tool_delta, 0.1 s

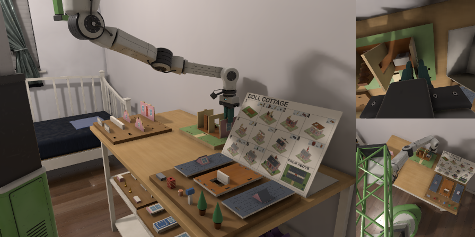R 239 406 1293, 0 100 0, 52 0 -85, 16. Base. Camera 1314, -1 29 96, 100 3 0

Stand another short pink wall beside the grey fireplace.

R500500500500500500506
